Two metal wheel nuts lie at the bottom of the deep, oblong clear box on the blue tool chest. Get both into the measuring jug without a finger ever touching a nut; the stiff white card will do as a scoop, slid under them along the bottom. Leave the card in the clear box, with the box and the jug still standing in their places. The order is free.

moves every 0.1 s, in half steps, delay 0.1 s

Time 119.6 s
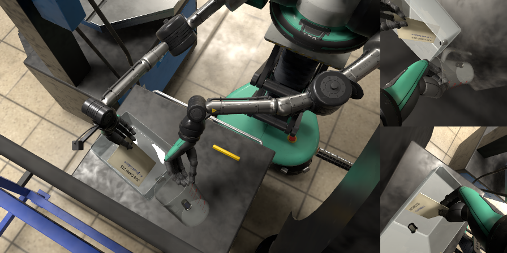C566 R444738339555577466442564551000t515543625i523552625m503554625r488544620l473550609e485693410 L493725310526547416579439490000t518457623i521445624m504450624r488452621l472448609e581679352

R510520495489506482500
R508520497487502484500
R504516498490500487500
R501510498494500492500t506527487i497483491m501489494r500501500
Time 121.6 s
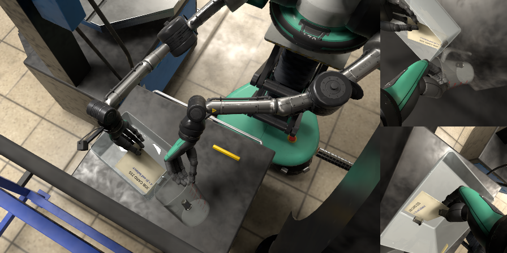C566 R450743335562566457450575544000t514543624i520552625m502554625r488545620l473550609e486698413 L493725310526547416579439490000t518458623i521445624m505450625r488452621l472448609e581679352

R512502492t508529486i499480490m503488494e504504498 Lm501511494r500502499
R511502491498500499500t508533483i499478488m503487493 L500500500r501503498
R508502494494500495500t508536480i498476487m502486492r500499500
R504502498489498491500t507538478 Lm498509495
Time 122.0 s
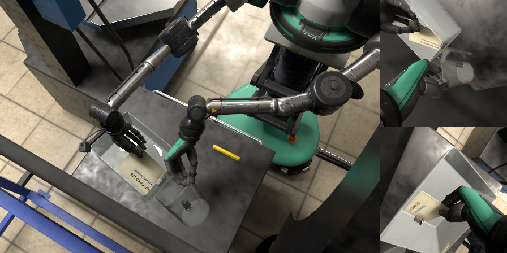C566 R452743334562565457450575543000t515543625i522552625m505554625r488544619l473550609e486699413 L493725310526547416579439490000t518458623i521445624m507450625r488452620l472448609e581679352

R499502502486498488500t507535480i497477487 Lm498508496r500502499
R497502500488500487500t506528487i498481491m501489494r500501501 Lm499510495r500501499
R499502502488500487500t506526488r500502501 Lm501512493
R500502500486498488500
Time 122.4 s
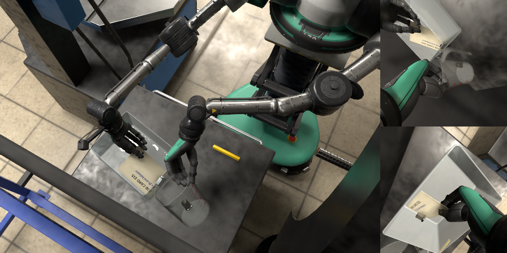C566 R452743334567557452456582536000t515543624i521552625m504553625r488544620l473550609e486700414 L493725310526547416579439490000t518457623i521444624m504450625r488452620l472448609e581679352

R499502502486498488500
R499500502486500488500r500499499 Lm500510494
R499496502489500491500
R500490503494500492500
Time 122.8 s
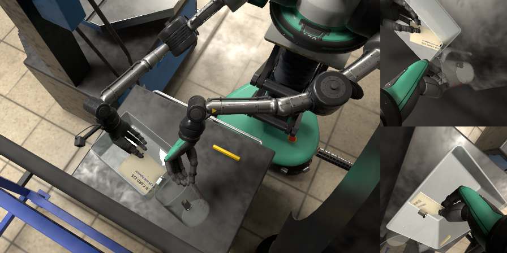C566 R452743334571547448462588528000t515542625i519552625m505553625r488545620l473550609e486700415 L493725310526547416579439490000t518457623i521445624m505450625r488452620l472448609e581679352

R499484502495500493500
R499484502
R500488500497500497500
R500492500
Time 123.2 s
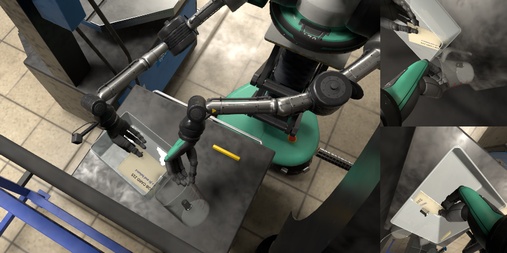C566 R451740334573542446466591524000t516542625i519552625m505552625r488544619l473550609e485700415 L493725310526547416579439490000t518457623i521445624m506450625r488452620l472448609e581679352

Rt505528487i500480490m500491495r500501501
R500496500
hold
Lr500501500
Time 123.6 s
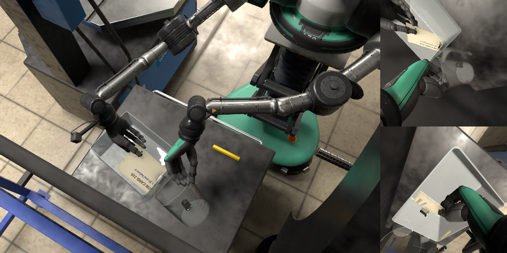C566 R451739334574541446467591524000t516542625i521552625m504552624r488545620l473550609e485700415 L493725310526547416579439490000t518457623i521445624m506450625r488452620l472448609e581679352

Rt504528487i498481491m501492496r500499500
hold
R501498498497500497500
R501496498494500498500r500501500
R498490499491500495500
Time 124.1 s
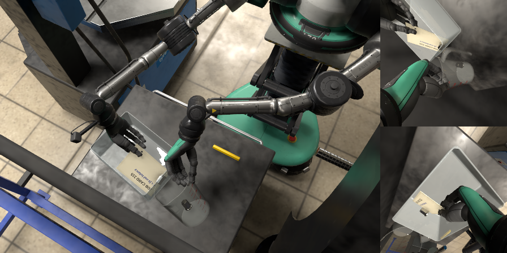C566 R451739334574540446467592523000t516542625i521553625m504552625r488544620l473550609e485700415 L493725310526547416579439490000t518457623i521445624m506450625r488452620l472448609e581679352

R498484499491502492500
R498478499492502493500
R497472500494500495500
R497470500495500493500
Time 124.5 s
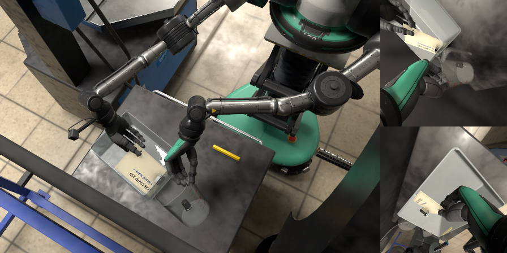C566 R451736334575534443471594518000t516542625i521553625m504552625r488545620l473550609e484700416 L493725310526547416579439490000t518457623i521445624m506450625r488452620l472448609e581679352

R499470502495500493500
R500470500
R499470502497498497500
R499470502
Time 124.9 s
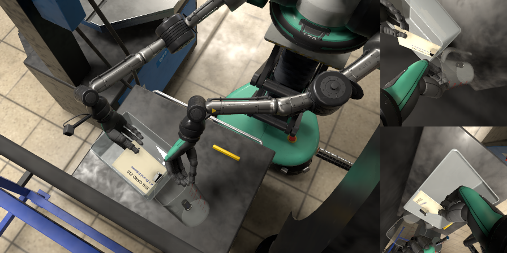C566 R451730334576530442474595516000t516542625i521553625m504552625r488545620l473550609e484698416 L493725310526547416579439490000t518457623i521445624m506450625r488452620l472448609e581679352

R500472500497500497500t504532484i498478489m501491495r500499499
R501472498t504528487i499480490m501492496r500499500
R500476500t504532484i498478489m500491495r500499500
R501476498t505536481i498477487m500490494r500499500
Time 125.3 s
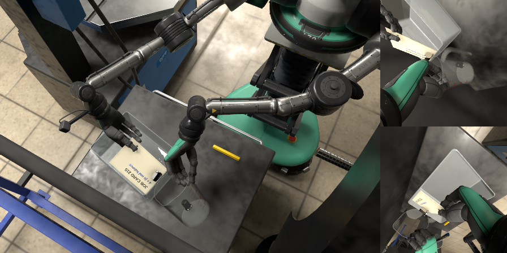C566 R450724334576529442475596514000t516542625i521553625m505552625r488544620l473550609e483697416 L493725310526547416579439490000t518457623i521445624m506450625r488452620l472448609e581679352

R504476498t506539477i498474485m500489493
R505476497m501489494r500501500
R505478497502500501500r500501500 Lm499511493
R507480492m503490495
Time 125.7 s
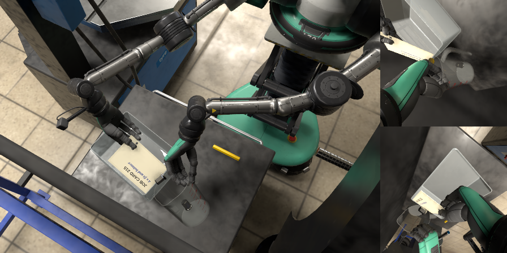C566 R451719334576529442475596514000t516543625i521552625m502551624r488544620l473550609e483696416 L493725310526547416579439490000t518457623i521445624m506450625r488452620l472448609e581679352

R507480492502498501500r500498499 Lm501512493
R508482494503498503500 Lm503514491
R508482494502500504500
R507486495t504538478i497474486m499489494r500501501
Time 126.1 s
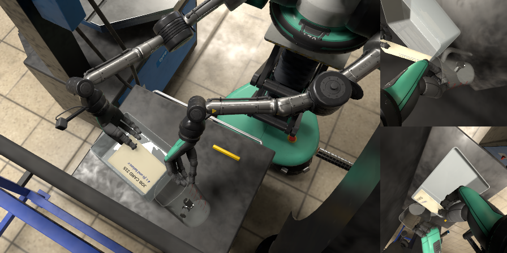C566 R452716333576532443473595517000t517543625i522553625m506552625r488543619l473550609e483694415 L493725310526547416579439490000t517457623i521445624m502450624r488452620l472448609e581679352

R505492497 Lm502513492
Rt503532484i497478489m498490495r500502501
R500498500500500500500t503527487i498481490m498492495r500502501
hold
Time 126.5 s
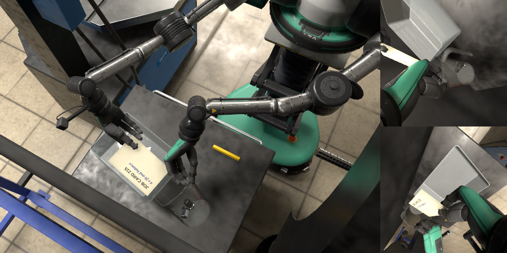C566 R453714332575533443472594517000t516543625i522552625m506552625r488544620l473550609e483694415 L493725310526547416579439490000t517457623i521445624m503450624r488451620l472448609e581679352

Rm500492496
R500500503
R495502506502498501500 L504498498503500503500
R490502512503498503500 L510496495505498507500
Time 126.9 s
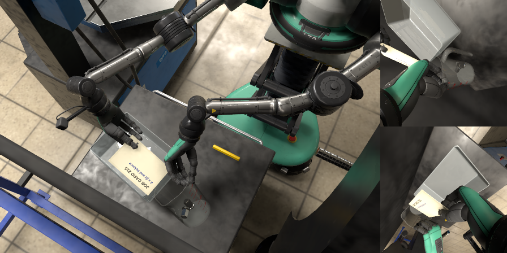C566 R453714332575533443472594517000t516543625i521553625m504552625r488545621l473550609e483694415 L493725310526547416579439490000t517457623i521445624m503450624r488451621l472448609e582679351

R480506520503496505500 L516496490508496512500
R477516527505496510500 L522496487511496518500
R480532523506496508500 L526496488514496520500
R491546513506498508500 L528496492516494521500
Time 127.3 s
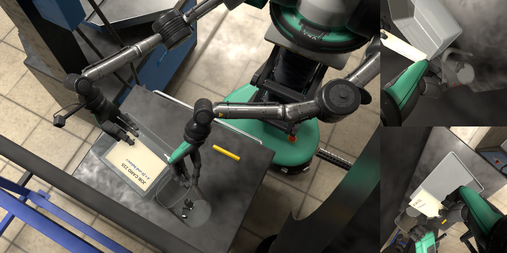C566 R449716336575537446468593519000t516543625i521553625m504552625r488545621l473550609e482693416 L496725308523554419583446488000t517457623i521445624m503450624r488451621l472448609e587680345

R499554507505498507500 L530496499515492523500
R503556505505500507500 L530498505515490523500
R506558502506500508500 L529500506513488522500
R508556499506500508500 L528502508514486520500
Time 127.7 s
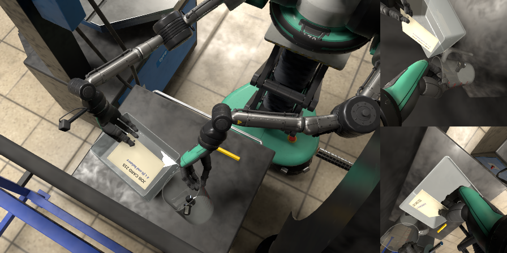C566 R448727338574543448463590522000t516543625i521553625m504552625r488545621l473550609e482696417 L502725308518565426591461488000t517457623i521445624m503450624r488451621l472448609e598683336

R510556498506500508500 L526504509513486519500e541512480
R511554496505500507500 L526506512513486519500
R510546495503500505500 L525508514513484519500
R507536498 L524506515511484518500
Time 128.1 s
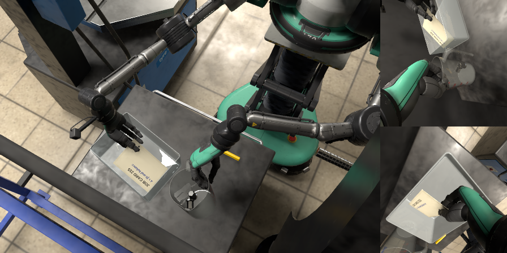C566 R450739337572549450458587526000t516543625i521553625m504552625r488545621l473550609e484701418 L507727310514574435597476494000t517457623i521445624m503450624r488451621l472448609e607686331

R504522498 L523506517510482516500
R503512500 L521508518510480516500
R500504500502500501500t503527487r500499499 L517508523511480515500
L515506523511480512500
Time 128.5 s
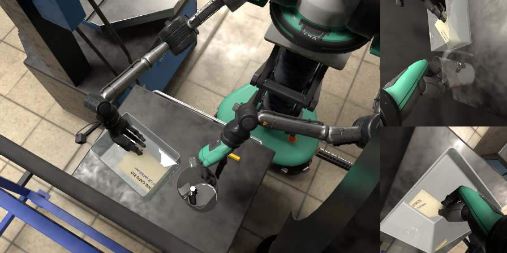C566 R451745337571550451457586526000t516543625i521552625m504552625r488545621l473550609e485703417 L512729314512582443599490507000t517457623i521445624m503450624r488451621l472448609e614692330

L512506526509478511500
R502500501 L509506529508476509500
L505504534503476505500
L501500538502476501500
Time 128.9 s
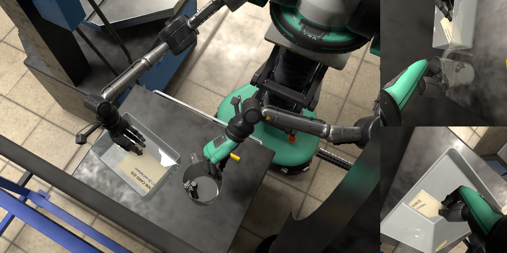C566 R451745337571551451457586527000t515543625i521552625m503552625r488545620l473550609e485702417 L514731319514586451598496521000t517457623i521444624m503450624r488451621l472448609e615695331

L498500536500478500500
L498500527500482500500
L498500517500488500500
L499500510501494498500
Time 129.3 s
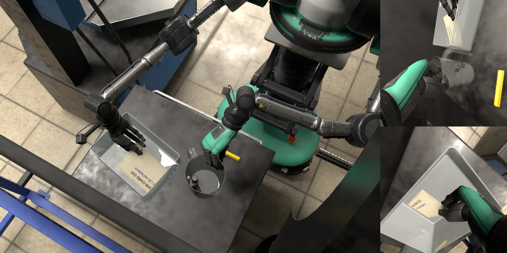C566 R450745337571551451457586527000t515543625i521552625m503552625r488545620l473550609e485703417 L515731327520586454593497537000t517457623i521445624m503450624r488451621l472448609e609696334

hold
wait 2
Rt501514495i499490496m501496498 Lt496482491i500511495m502507496r500501500
Rt501500500i500499500m500499500 Lt500499500i500501500m500501500r500500501
Rt500499500i500501500m500501500r500501500l500501500 Lt500501500i500499500m500499500r500499500l500499500
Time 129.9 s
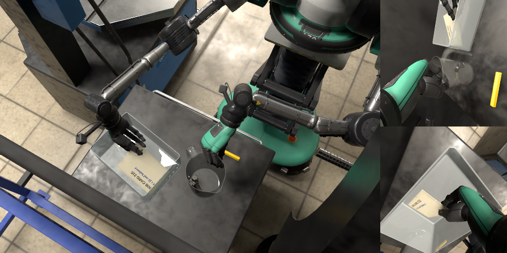C566 R451745337571551451457586527000t515542625i521552625m504553625r488545620l473550609e485703417 L515731327522586454592497538000t517458623i521444624m503450624r488451621l472448609e608696334

Rt500499500i500501500m500502500r500502500l500502500 L502500501500500500500t499501500i500498500m499498500r500498500l500498500
Rt500499499i500502499m500503499r500503500l500503500 Lt499501499i500498499m500498499r500497500l500497500
Rt500498500i500503500m500503500r500504500l500504500 Lt499502500i500498500m500497500r500496500l500496500
Rt500491499i500509500m500508500r500511501l499512500 Lt498510500i500490500m499488500r500492499l500490500
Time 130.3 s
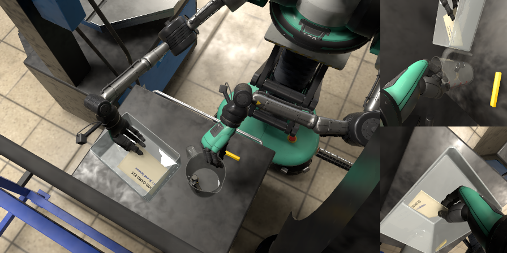C566 R451745337571551451457586527000t515540625i521555625m504555625r488546620l473551609e485703417 L515731327522586454592497538000t518460623i521442624m502448624r488449621l472447609e609696334

Rt500489500i500511501m500510501r500516501l500514500 Lt497516501i500482501m500483501r500487500l500486500
Ri500507500 Lt498515501i500485501m501485501r500483501l500483500
Rr499509501l500506500 Lt499510501i500494501m502491501r500486501
Rm500501500 Li500502500
